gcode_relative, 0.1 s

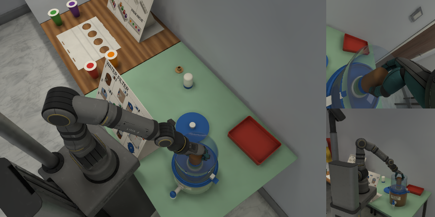R 314 -276 250, 0 0 -100, 53 -85 0, 43, tips 13 11 104, 17 67 105, 3 66 105. Base. Camera 26 -453 1199, 33 37 -87, 65 -75 -7

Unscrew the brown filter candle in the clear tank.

G91 G1 X-0.1 Y0.6 Z-1.0 A0.3 B-0.1 C1.6 S28.0
